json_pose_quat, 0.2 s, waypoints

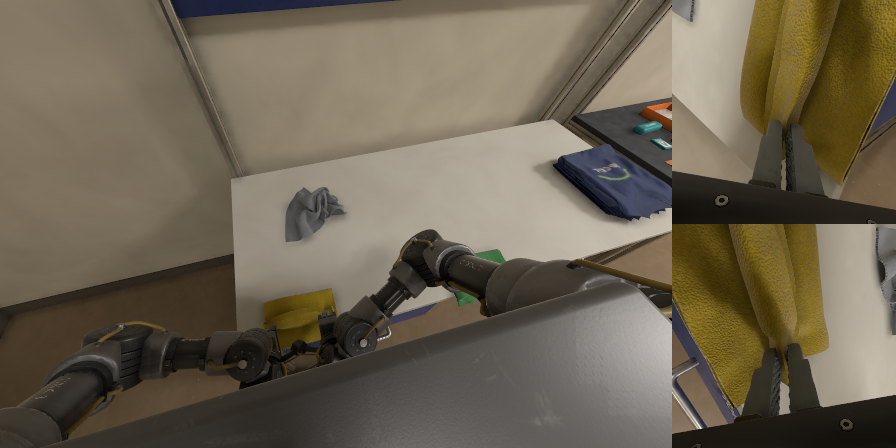R 310 -37 867, 69 -1 -72, 72 -2 69, 9. L 313 117 867, 70 -2 -72, -72 1 -70, 6. Base. Head -14 54. Camera 121 -18 1604, 56 -14 -81, -25 -97 0
{"right": {"position": [0.310, -0.037, 0.867], "rotation": [0.266, 0.665, 0.647, 0.262], "gripper": 0.009}, "left": {"position": [0.313, 0.117, 0.867], "rotation": [0.262, -0.649, 0.661, -0.269], "gripper": 0.006}, "base": [0.000, 0.000, 0.000], "head": [-0.248, 0.950]}

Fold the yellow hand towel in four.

{"right": {"position": [0.300, -0.037, 0.861], "rotation": [0.274, 0.661, 0.645, 0.269], "gripper": 0.008}, "left": {"position": [0.303, 0.116, 0.861], "rotation": [0.268, -0.647, 0.659, -0.276], "gripper": 0.007}, "head": [-0.249, 0.950]}
